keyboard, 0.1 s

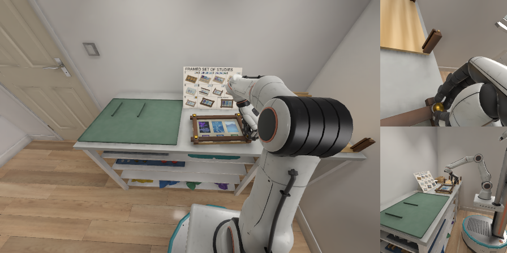R 331 538 473, 0 100 0, 74 -1 -68, 13, tips 21 49 176, 34 84 178, 9 82 177, -14 57 92, -30 56 83. Base. Camera 608, 0 71 71, 100 0 0

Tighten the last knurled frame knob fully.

> e1 x13 index -1 1 0 ring 0 0 -2 little 0 0 -2
